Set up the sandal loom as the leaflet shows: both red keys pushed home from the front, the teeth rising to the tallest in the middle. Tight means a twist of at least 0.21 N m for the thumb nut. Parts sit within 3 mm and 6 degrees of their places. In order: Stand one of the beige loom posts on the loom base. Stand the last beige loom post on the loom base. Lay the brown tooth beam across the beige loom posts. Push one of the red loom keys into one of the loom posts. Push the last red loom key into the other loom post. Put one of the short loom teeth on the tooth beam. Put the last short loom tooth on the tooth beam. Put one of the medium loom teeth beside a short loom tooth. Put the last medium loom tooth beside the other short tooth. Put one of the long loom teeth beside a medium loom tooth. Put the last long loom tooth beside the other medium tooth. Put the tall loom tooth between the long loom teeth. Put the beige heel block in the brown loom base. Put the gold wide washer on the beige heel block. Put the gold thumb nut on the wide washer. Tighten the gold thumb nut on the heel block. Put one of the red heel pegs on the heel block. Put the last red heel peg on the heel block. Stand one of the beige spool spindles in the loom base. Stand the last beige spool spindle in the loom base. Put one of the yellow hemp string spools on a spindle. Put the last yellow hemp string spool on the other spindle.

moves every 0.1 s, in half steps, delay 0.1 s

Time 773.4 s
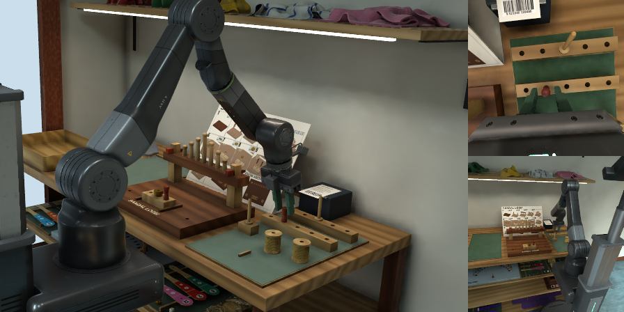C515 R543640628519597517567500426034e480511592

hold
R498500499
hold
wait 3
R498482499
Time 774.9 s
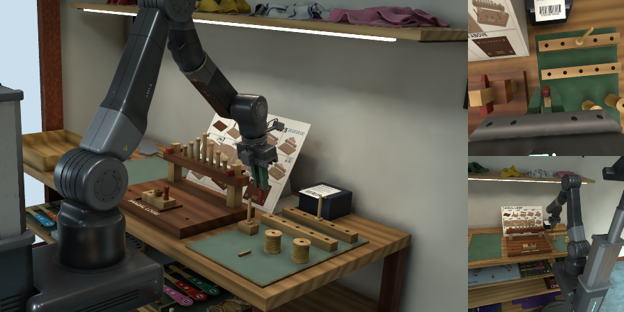C515 R524624635519597517567500426016e463501586

R403464533
R403462533
R402462531
R402466531
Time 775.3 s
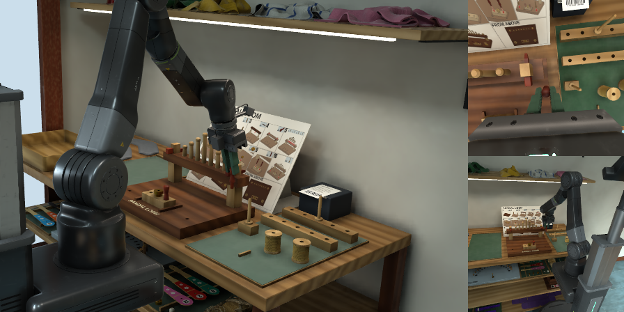C515 R503616642520597517567500426016e449495582

R402470531
R400478533
R399486535
R399496535
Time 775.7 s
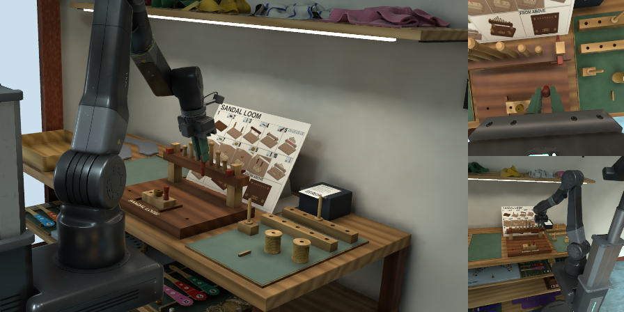C515 R482610649520597517567500426016e439492578

R400508533
R403524533
R406538532
R417552528
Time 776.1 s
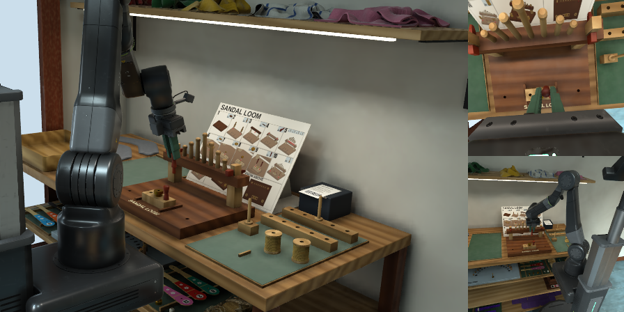C515 R460613656520596517567499426016e432493581

R429560522
R451552516
R470538510
R485526504
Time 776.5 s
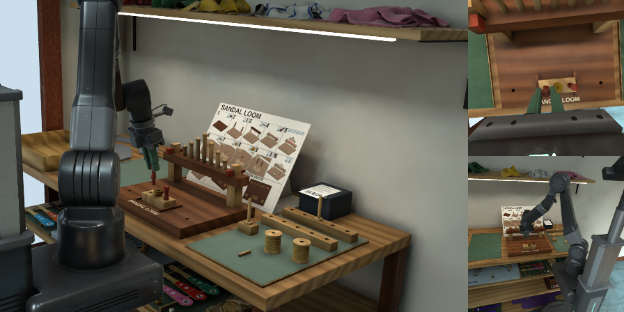C515 R447624661520597517567500426016e426497591

R493520500
hold
hold
hold
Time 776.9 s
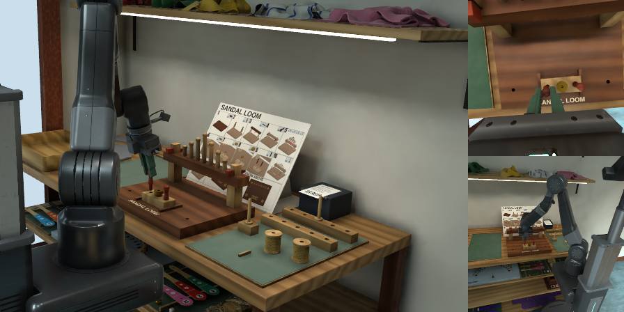C515 R445628661519597517567500426016e425499595

hold
R501500498
R504500498
hold
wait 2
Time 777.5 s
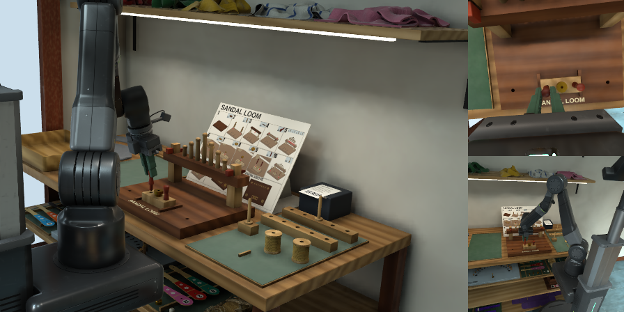C515 R446628661519597517567500426016e425499595

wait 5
R502500497
R502502494
R502504494
R501506496
R501510498
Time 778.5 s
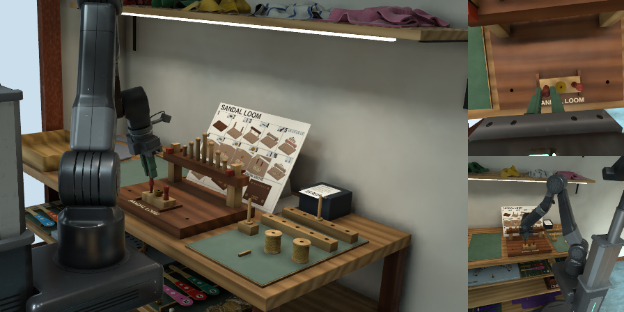C515 R446629660519597517567500426016e425499595

R501510498
R501510498
R501510498
R501510498
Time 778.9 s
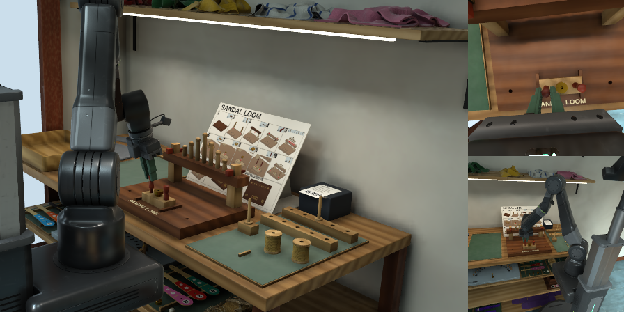C515 R446631661519597518567500426016e425500597

R500510497
R500510497
R500510497
R501510498
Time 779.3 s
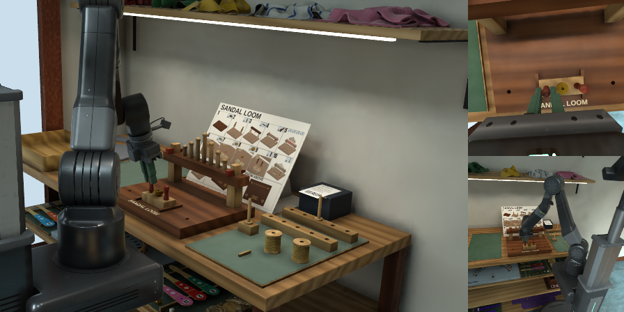C515 R446634661519597517567500426016e425501599

R501510498
R502508497
hold
R501500498
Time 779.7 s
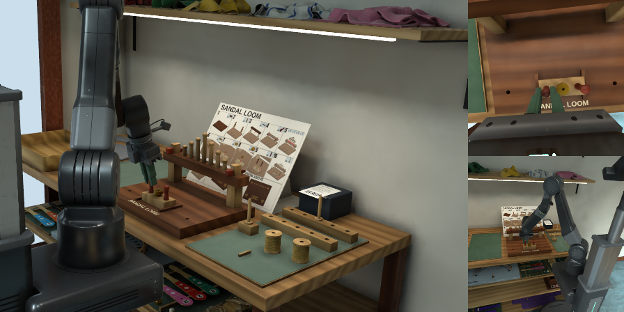C515 R446634661519596518567500426016e425502600

hold
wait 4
R502500497500500500512
hold
hold
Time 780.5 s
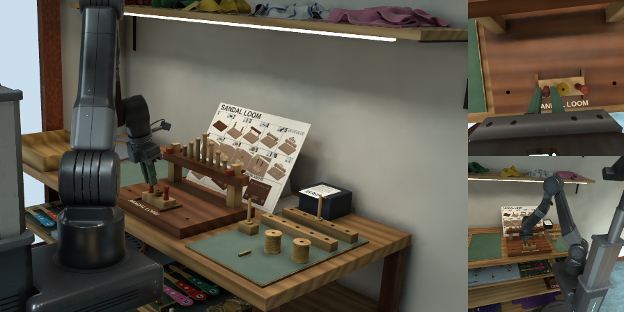C515 R446634661519597518567500426016e425502600

hold
hold
hold
R498488496
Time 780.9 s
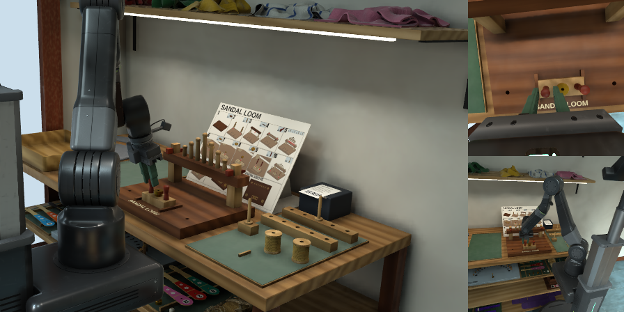C515 R446635660519597517567500426028e425502600

R493470492
R498458486
R514460478
R539472464500500500497
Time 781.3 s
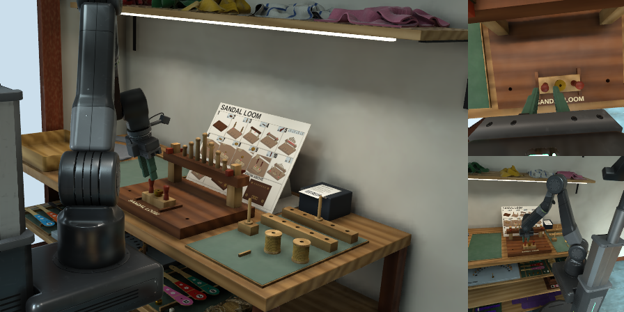C515 R446628659519597518567500426028e425499595

R566482449
R584490441
R593494439
R595496443
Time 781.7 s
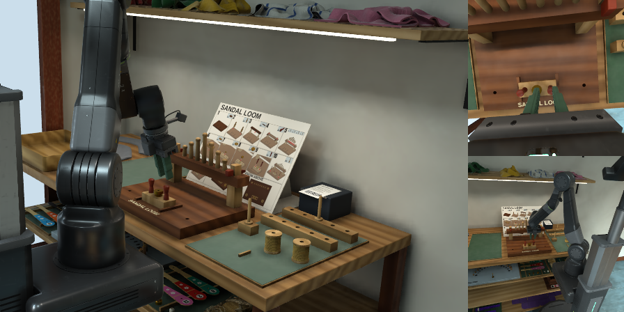C515 R460625648519597518568501426025e430495587

R598496446
R600496453
R604498458
R605498466
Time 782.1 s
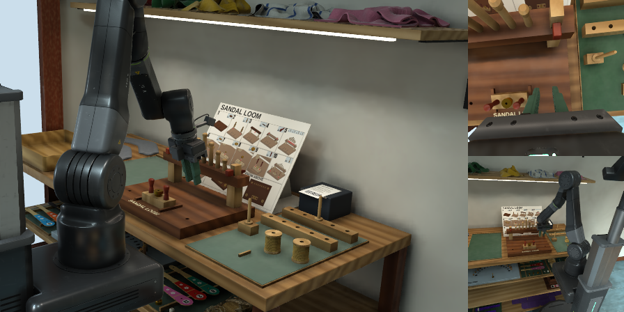C515 R481625638519597518568501426025e439494582

R606496472
R610496477
R610498483
R612498491
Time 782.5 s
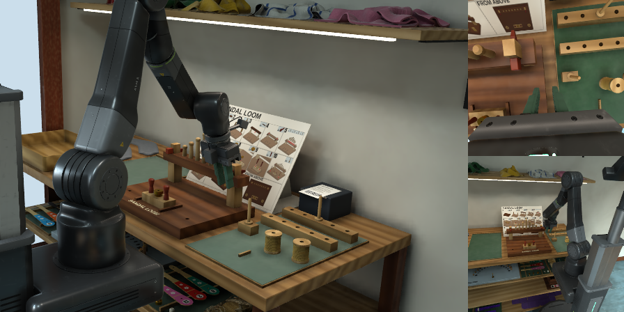C515 R504624632519597518568501426025e450495582

R610498497
R612498501
R610498503500498500500
R609498504
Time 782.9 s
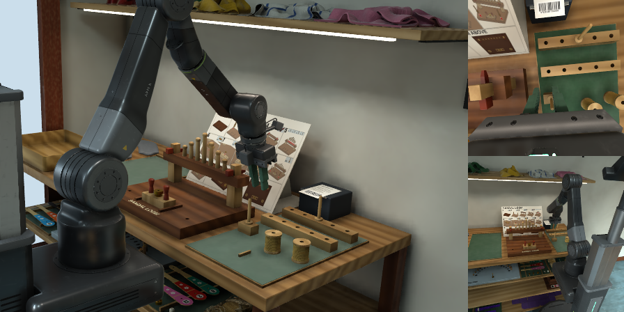C515 R528624632518597518568501426025e462500585

R608496506
R608496506
R606496505
R595498503
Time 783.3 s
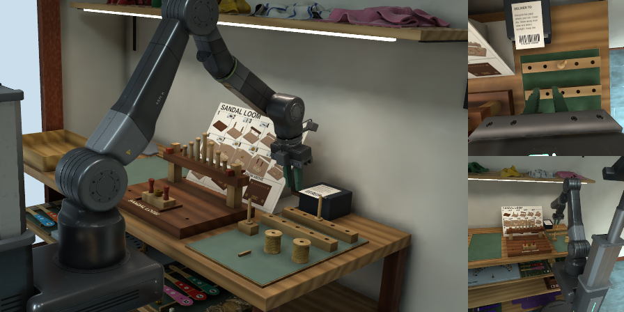C515 R552624633518597518568501427025e476507588

R573498502
R552496501
R534496501
R520498500
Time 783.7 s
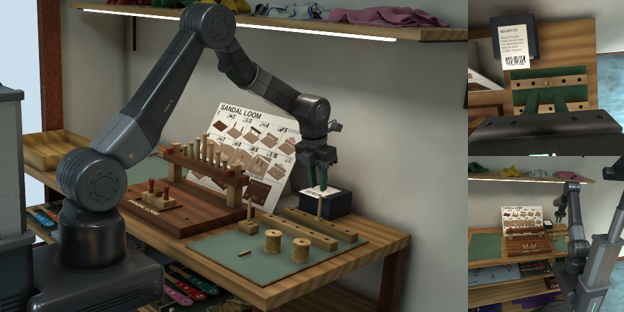C515 R567623634518597518568501427025e486514590

hold
hold
hold
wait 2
R496498502
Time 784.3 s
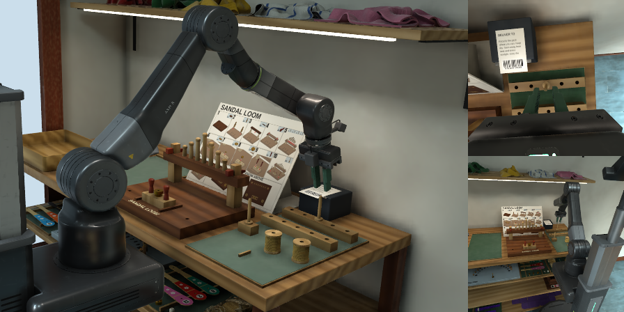C515 R569623634518597518568501427025e488516590

R494498501
hold
hold
hold
R498518499
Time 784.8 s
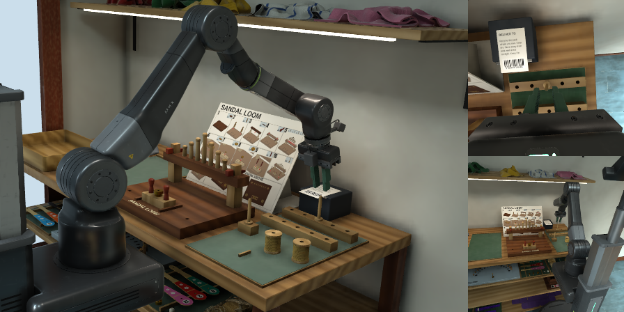C515 R568623635518597518568501427025e487516590

R497536498500502497500
R497546498
R497540498
R498528499
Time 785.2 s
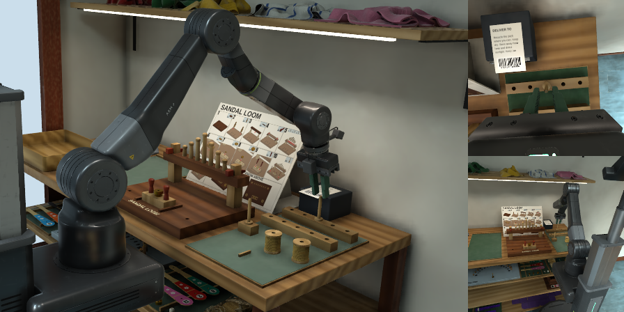C515 R568630634519597517568500426025e489518592

R498518499
R498510499
R498506499500500500475
R498504499
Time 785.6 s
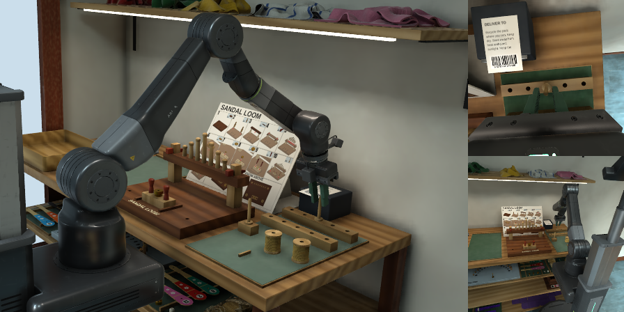C515 R568635634519597517568500426025e491520593

hold
hold
hold
hold
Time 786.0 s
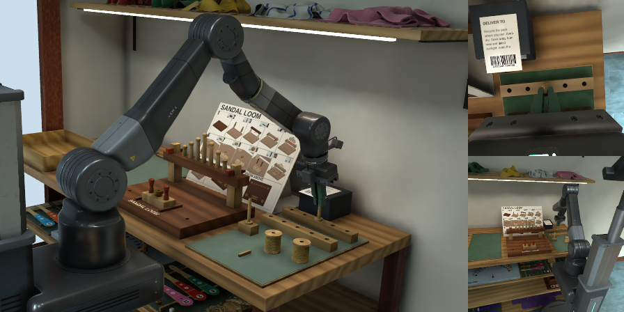C515 R568635634519597517568500426008e491520593

hold
R498480499
R496460499
R488444499
R474442498
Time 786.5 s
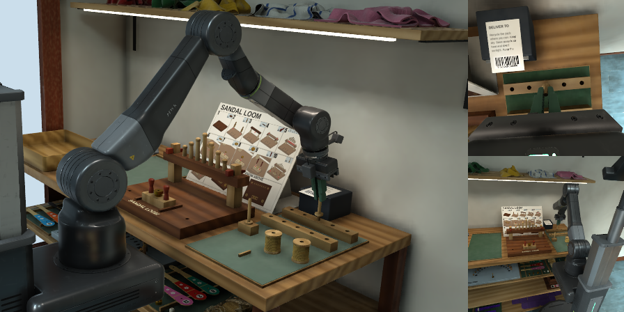C515 R568630634519597518568500426008e490518592

R442450497
R411462496
R394474495
R389482495
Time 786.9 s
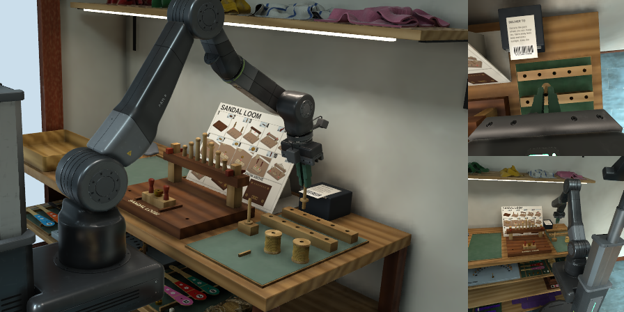C515 R554621634520596518568500426008e479509588

R388488496
R387490498
R388492503
R388492509
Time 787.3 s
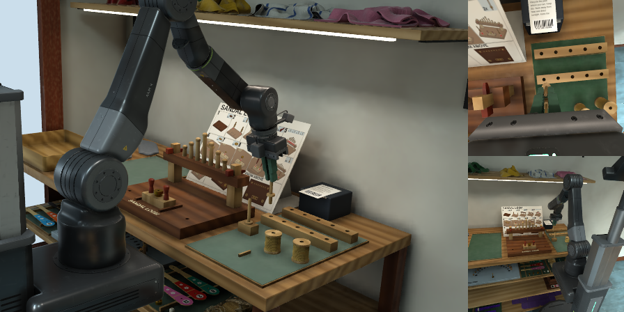C515 R530618633520596517567499426008e464500584

R389490515
R390490520
R392490527
R393490533
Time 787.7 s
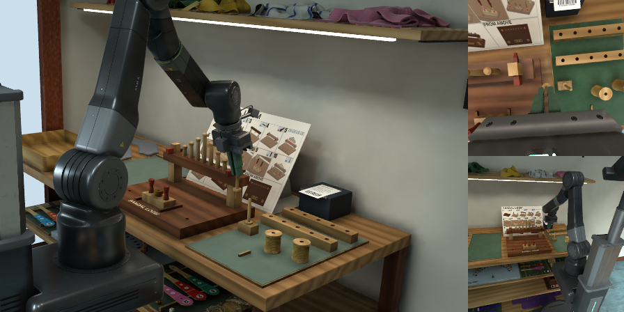C515 R506617637520596517567499426008e451495580

R397488538
R398488543
R401488549
R403488553
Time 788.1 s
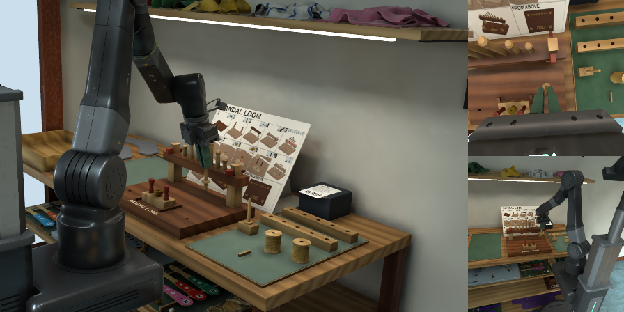C515 R484614645520596517567499426008e440493579

R405488557
R406490559
R406488559
R407490558
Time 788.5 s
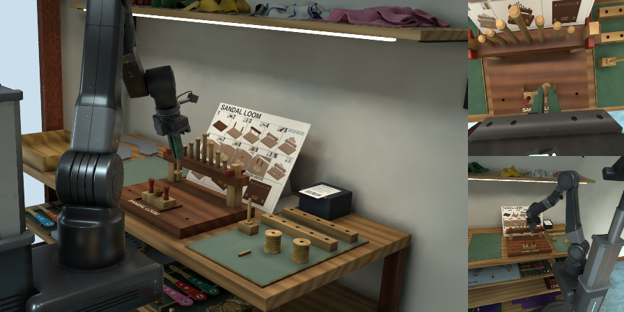C515 R463612657520596517567499426008e433493582

R407494558
R406500559
R407512558
R412524554
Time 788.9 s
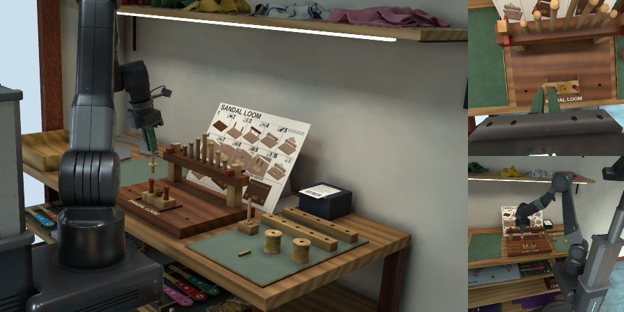C515 R443611670520596517567499426008e425496588

R424546545
R441562536
R463560522
R484548508
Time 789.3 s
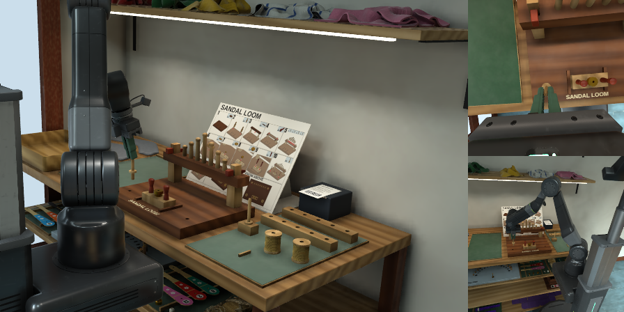C515 R428622679520597517567499426008e417502600

R496532499
R498520499
R501510498
hold
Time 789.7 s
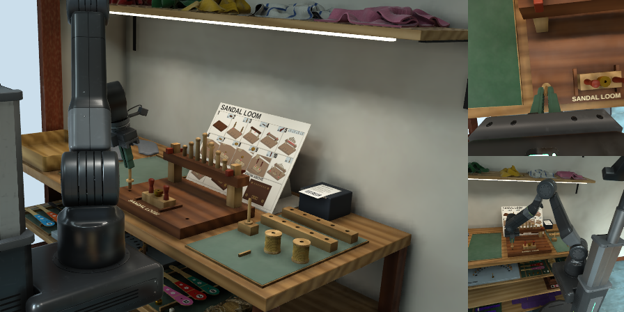C515 R426629680520597517568499426008e415506605

R501498498
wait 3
R502498497
hold
hold
